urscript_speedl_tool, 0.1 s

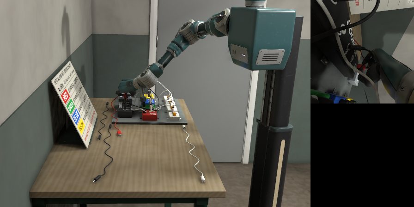R -144 534 1900, -10 63 77, -100 -8 -6, 4, tips 17 33 106, 18 60 108, 7 45 64, -10 43 57, -22 42 51. Base. Camera 591, 1 29 96, 100 -3 0

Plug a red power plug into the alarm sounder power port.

speedl(in_tool([0.008, 0.000, 0.003, 0.00, 0.00, 0.00]), a=5)
rq_move(254)
set_thumb([0.009, 0.030, -0.010])
set_index([0.009, -0.021, -0.019])
set_middle([0.000, 0.000, 0.000])
set_ring([0.000, 0.000, 0.000])
set_little([0.000, 0.000, 0.000])
set_base([0.000, 0.000, 0.00])
